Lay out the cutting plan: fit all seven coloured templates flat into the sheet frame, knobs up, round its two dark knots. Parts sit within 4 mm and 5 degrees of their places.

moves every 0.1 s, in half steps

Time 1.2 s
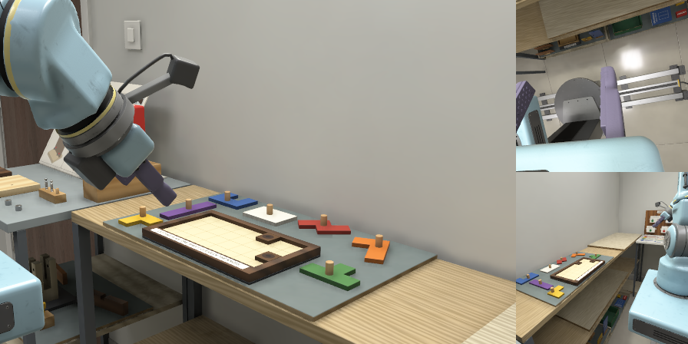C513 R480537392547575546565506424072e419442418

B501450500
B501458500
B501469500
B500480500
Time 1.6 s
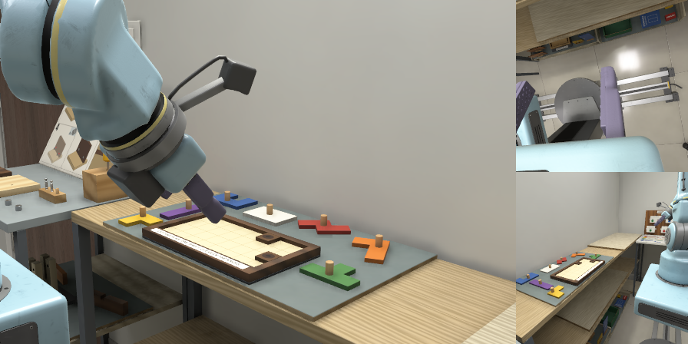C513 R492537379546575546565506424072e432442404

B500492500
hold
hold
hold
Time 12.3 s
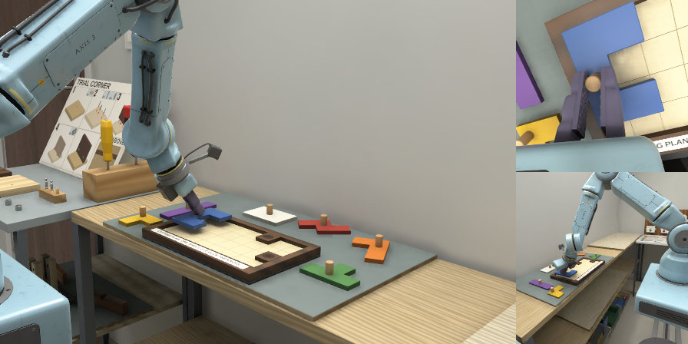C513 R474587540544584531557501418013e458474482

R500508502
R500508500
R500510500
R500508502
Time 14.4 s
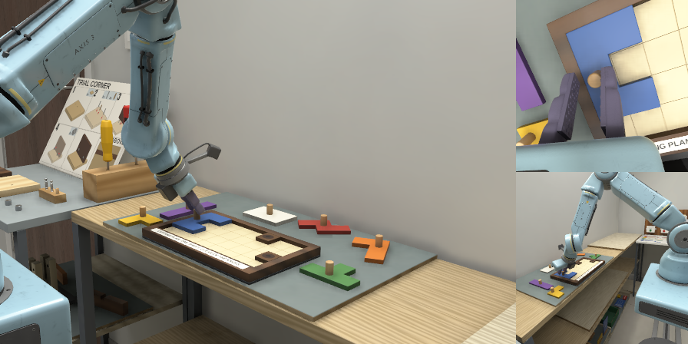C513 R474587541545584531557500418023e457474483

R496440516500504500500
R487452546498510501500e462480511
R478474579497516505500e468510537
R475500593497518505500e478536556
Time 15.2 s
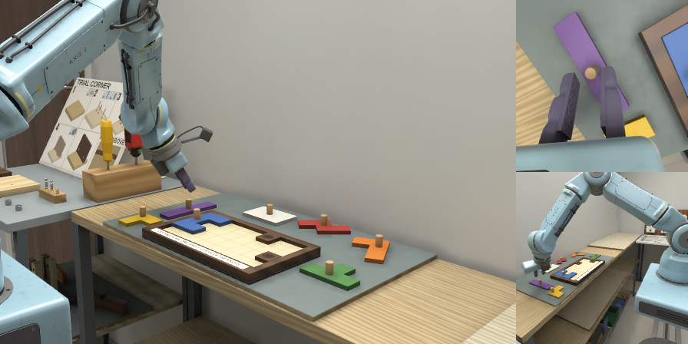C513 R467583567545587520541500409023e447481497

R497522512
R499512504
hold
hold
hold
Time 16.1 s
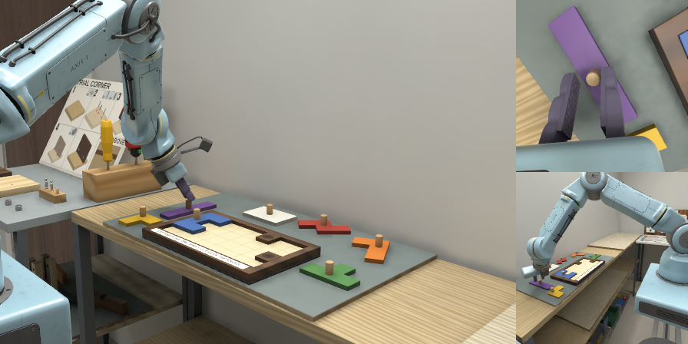C513 R466588568545587520541500409023e447487501

R500522502
R500514502
R500508502
hold
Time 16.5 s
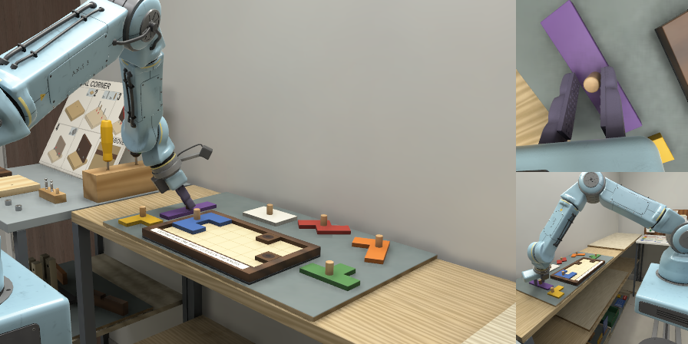C513 R466593569545587520541500409023e447489503

hold
hold
R500498500500500500488
hold
hold
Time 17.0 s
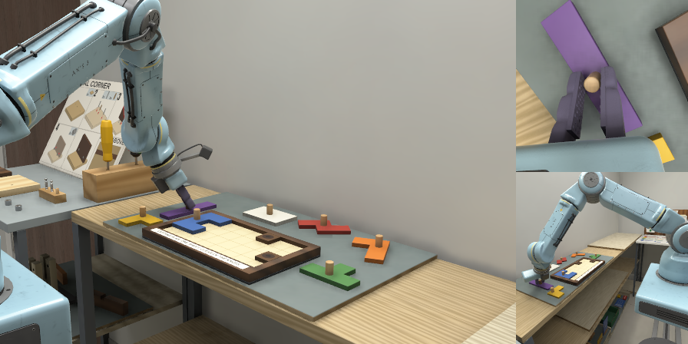C513 R466593569545587520541500409013e447489503

hold
R500494498500498500497
R499480494500496500500
R502466484500484500500e516468469
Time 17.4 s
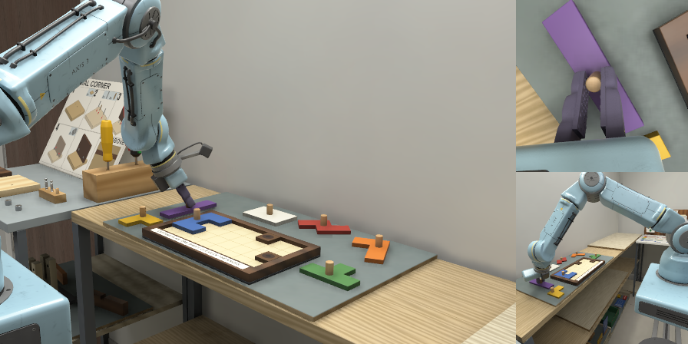C513 R466591568545587521542500409013e447487501

R504458468500468500500e529454448
R508458452502452500500
R506466442502442500500
R506476435500438500500
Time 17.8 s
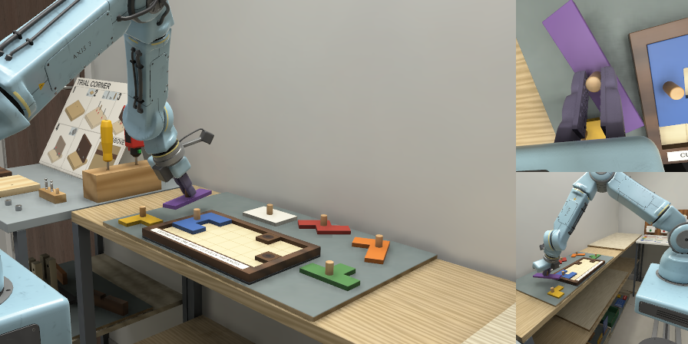C513 R467582559536587535569500428013e454476488

R506484434500436500500e551470418
R504490435500434500500e554480416
R506496434500434500500e548486421
R504500433500434500500e538488429
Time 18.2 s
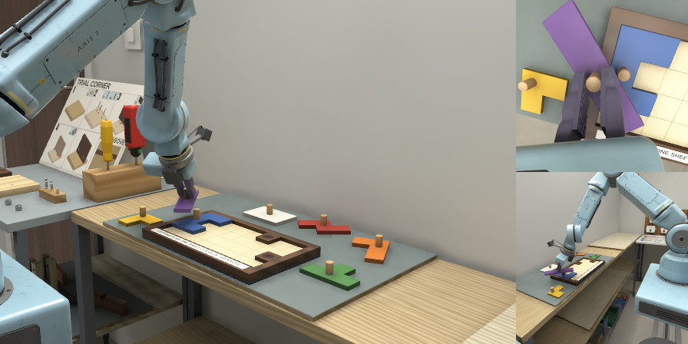C513 R468580544516587548595500469013e464471470

R505504431500434500500e527490439
R504510435500438502500e517492455
R505514437498442501500e514496466
R504518443498448500500e516502475
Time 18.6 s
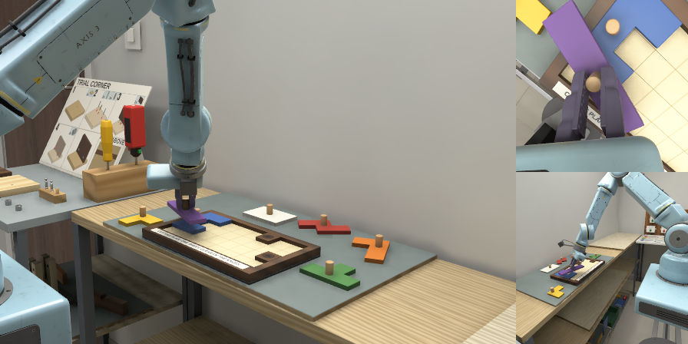C513 R469581530492587549599500516013e469469459

R504522451500456500500e518510484
R502524466500468500500
R502522482500484500500
R501516494500492500500
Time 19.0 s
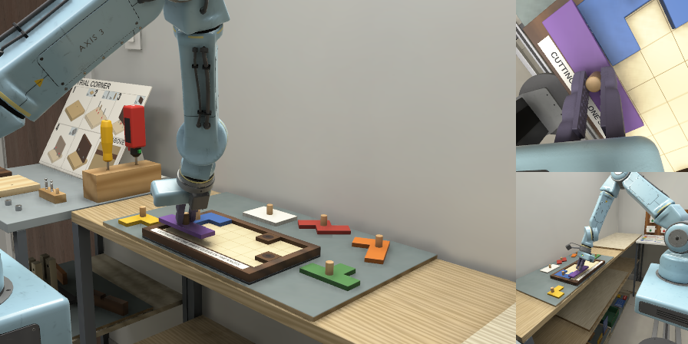C513 R469586522480587546592500540013e473472456

R500508498
hold
hold
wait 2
R500502500
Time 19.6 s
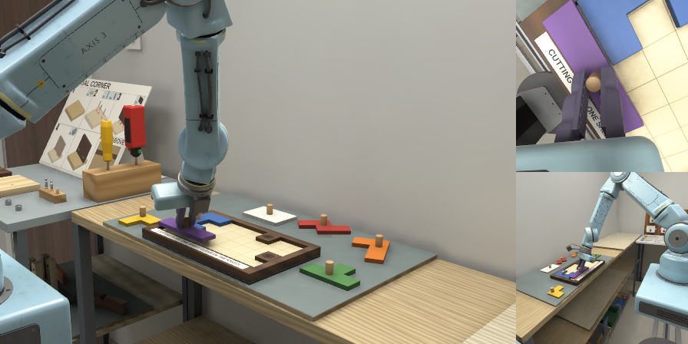C513 R469587522480587545591500541013e474473456

R500504498
R500508498
R500510500
R500510502
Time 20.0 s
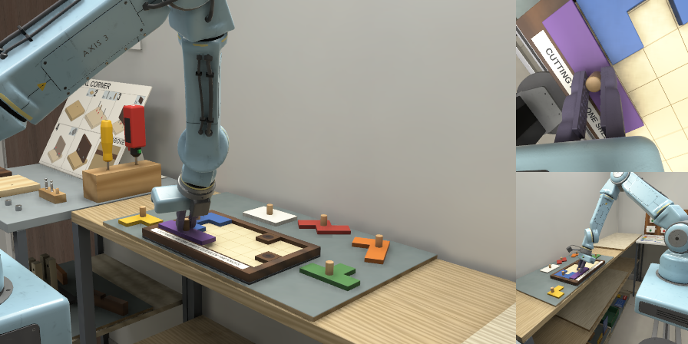C513 R469588521480587545591500541013e475474456

R498508501
R498506501
hold
hold
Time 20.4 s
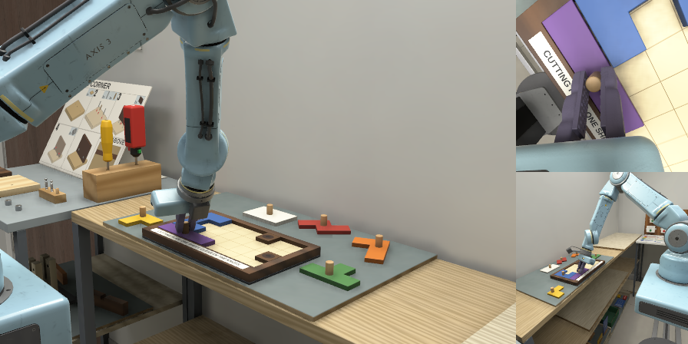C513 R469590522480587545591500541012e476475457

hold
R500500500500500500510
hold
hold
hold
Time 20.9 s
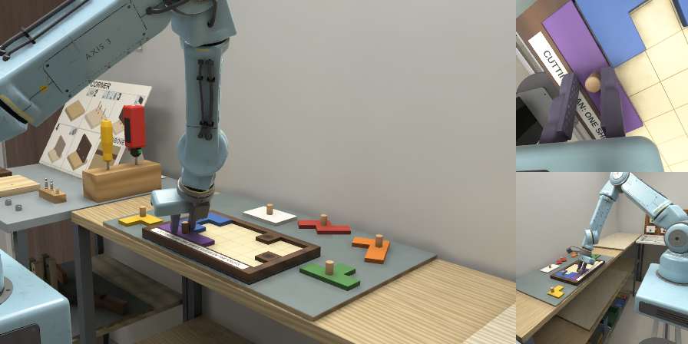C513 R469590522480587545591500541023e476475457

R500492500
R502480500
R501462506
R493440513500502500500
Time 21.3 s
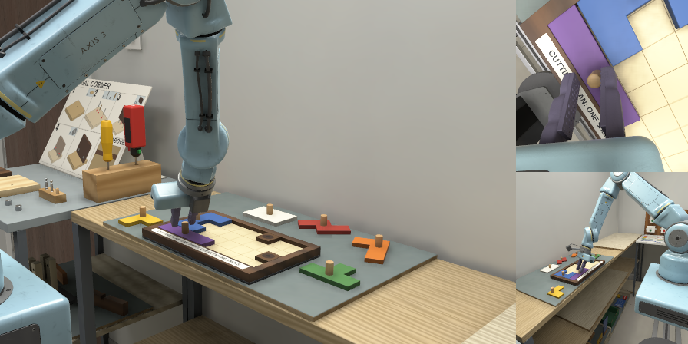C513 R469587522480587545591500541023e472471457

R475442533498506500500
R454462563498510500500
R441486582496512499500
R433496587496512499500
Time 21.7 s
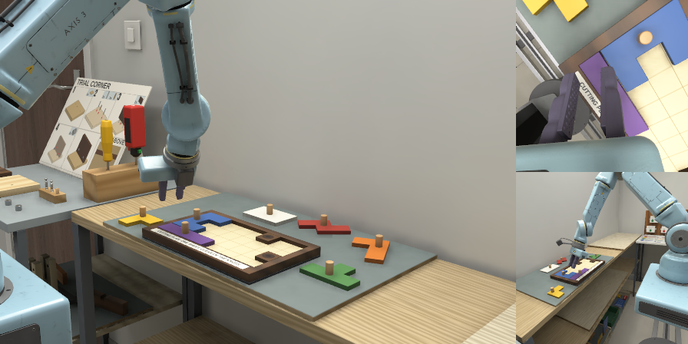C513 R461577534483588545594500535023e459464467

R433504587496512499500
R436512583496512499500
R445520573498510500500
R455530557498508500500
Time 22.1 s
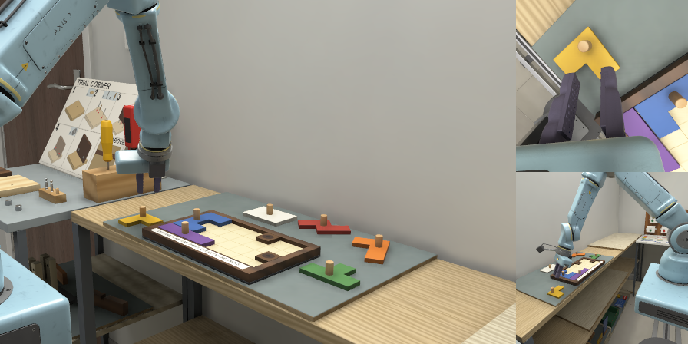C513 R447579552487589544596500527023e445466484

R474534537498506500500
R487530518
R497518503
R500508498
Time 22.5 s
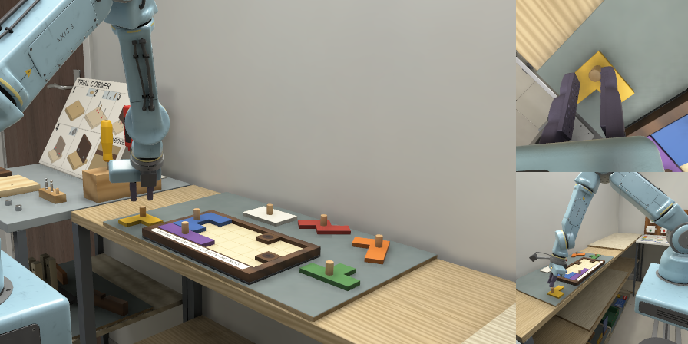C513 R443585557489589543597501524023e444471490

hold
hold
hold
R500510500
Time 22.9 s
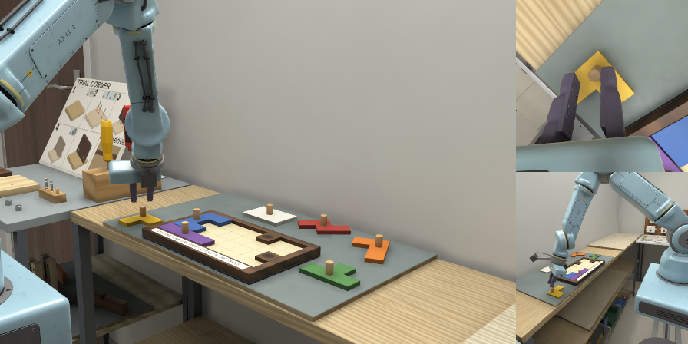C513 R443585557489589543597500524023e445471490

R500522500
R500530500
R496528499
R498522500
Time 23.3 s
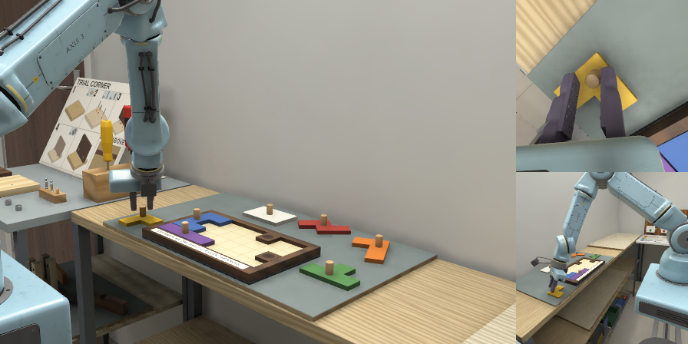C513 R443591557489589543597500524023e450476491

R498514500
hold
R500502500
hold
hold
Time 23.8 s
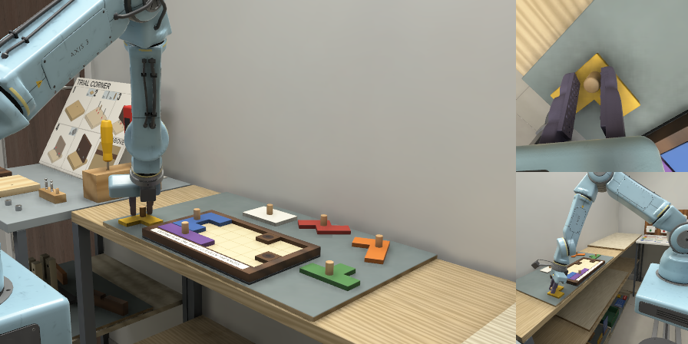C513 R443593557489589544597500524023e451478491

R500500500500500500488
hold
hold
hold
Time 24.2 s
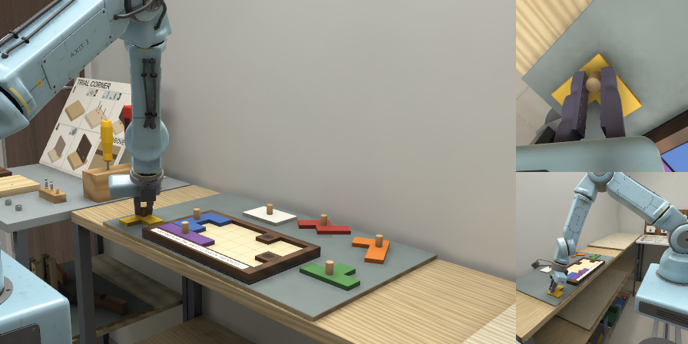C513 R443593557489589543597501524013e451478491

R499498498
R495486495
R495472486500504500497
R506456468500514500500
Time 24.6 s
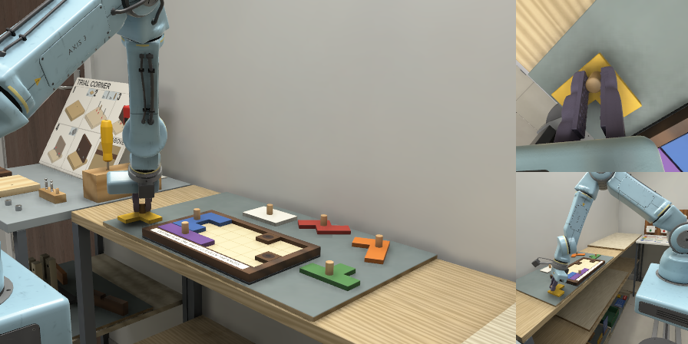C513 R442590555489589544597500523013e450475490

R526448453500524500500
R552456441500538500500
R574470434500548500500
R589482433500552500500e537480435
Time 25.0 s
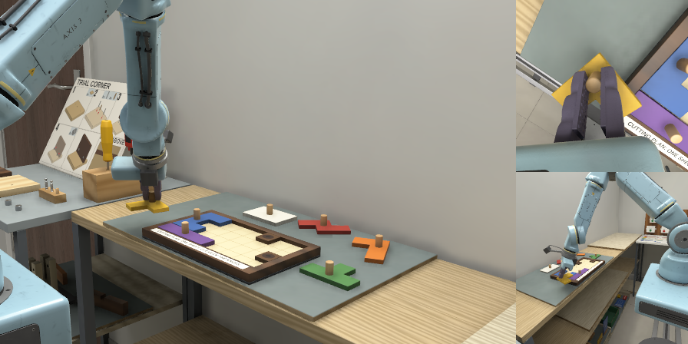C513 R452580543501589545600500496013e454466476

R592486434500554500500e531486442
R590492436500552500500e527490449
R592496434500552500500
R594498437500552500500
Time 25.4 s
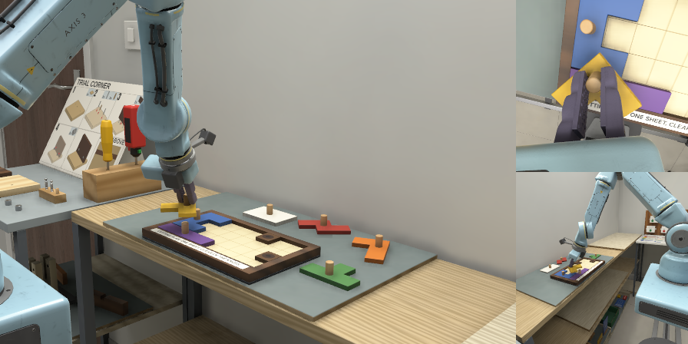C513 R472578529519589541591501458013e460464465

R594498437500554500500
R594500437500554500500
R594502437500552500500
R593504439498552500500
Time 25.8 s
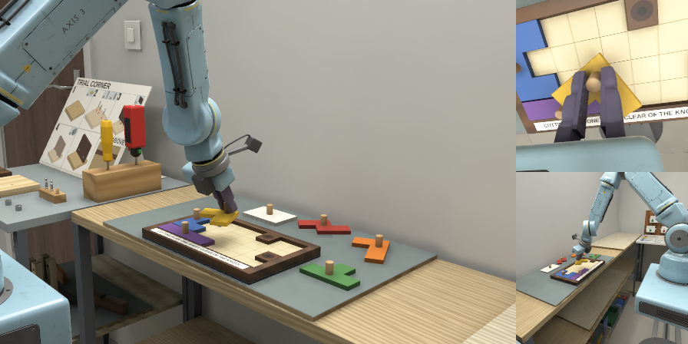C513 R493578515533589530566501425013e463463459

R591508440498552500500
R590512446500550498500
R586516453500544498500e527524500
R571524472500532500500
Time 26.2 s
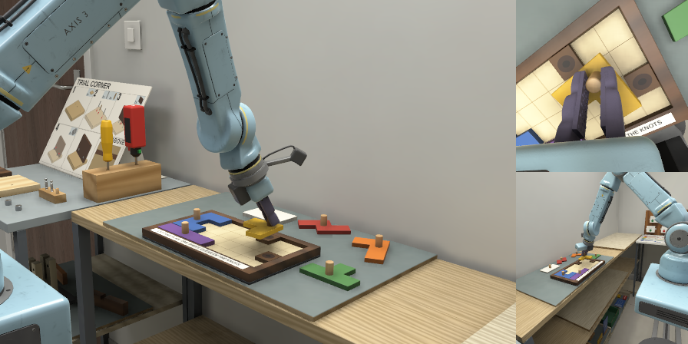C513 R513581503543589516534500406013e466466459

R556528489500522500500
R534526502498512500500
R519518507
R507508506
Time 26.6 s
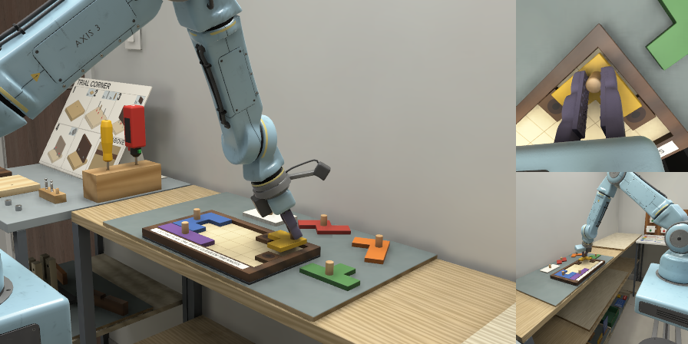C513 R522586502544589510523500403013e471472462

R501502502
R500500502
hold
hold
R500502502500498500500
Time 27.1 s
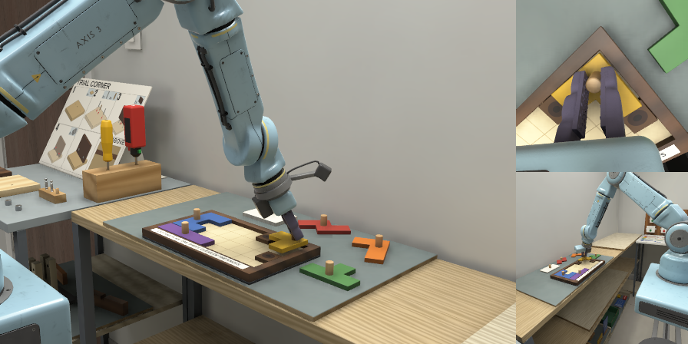C513 R522587502544589511524500403013e471473462

R501504502500496500500
R501506502500496500500
R500508500
R500510500
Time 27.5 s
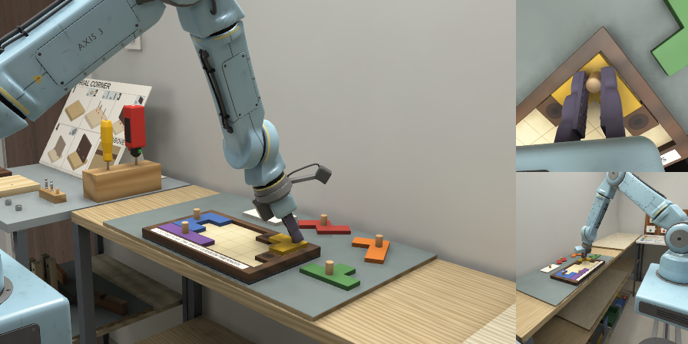C513 R522588502544589511526500403013e472474462

R500510500
R502506500
R502504500
hold
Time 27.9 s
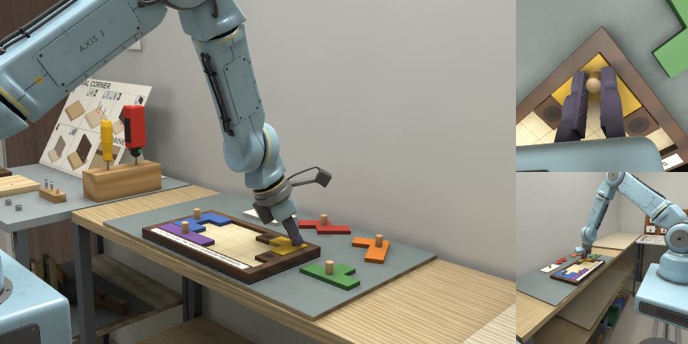C513 R522590502544589511526500403013e473475463

hold
hold
R502500500500500500510
hold
hold
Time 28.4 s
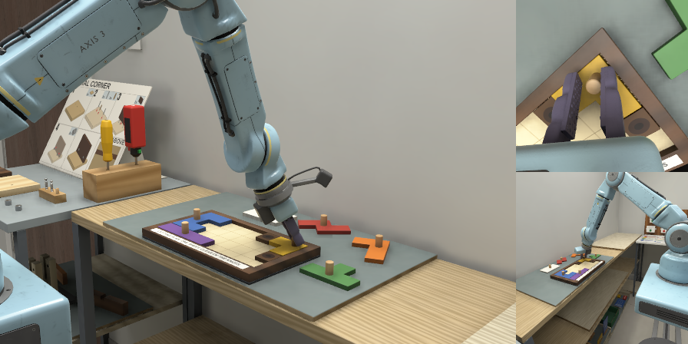C513 R522590502544589511526500403023e473475463

hold
R499494498
R499482496
R502462500500498498500
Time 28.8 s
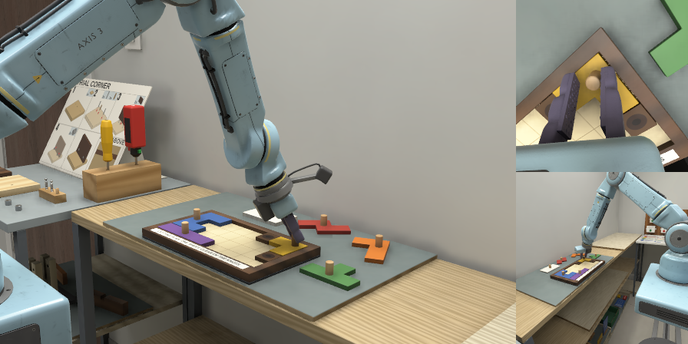C513 R522588502544589511526500403023e472473462

R506440510500496498500
R516442535500488498500
R533462568503474497500e521512481
R543486591503466495500e542540490
